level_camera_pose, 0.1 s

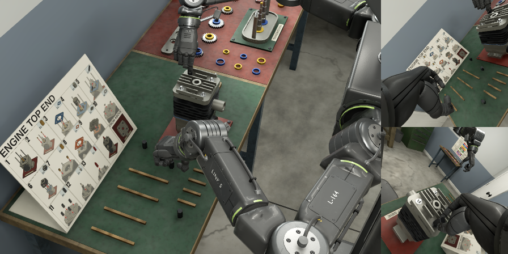R 4 912 1096, -2 100 -3, -14 -4 -99, 3, tips 11 27 105, 14 48 106, 6 38 58, -8 35 52, -18 34 47. L -35 883 707, 0 100 0, 79 0 -61, 11, tips 14 -23 91, 14 -56 92, 5 -36 62, -8 -34 55, -18 -33 50. Base. Camera 1954, 0 73 68, 100 -1 0
R501728524498600497486496401003t500500500i500500500m500500500r500500500l500500500 L491721427500600500579500439011t500500500i500500500m500500500r500500500l500500500 B500500500

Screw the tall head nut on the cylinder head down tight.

R501728524498600497486496401006t503497500i499504500m500500499r500500499 Lm500500499
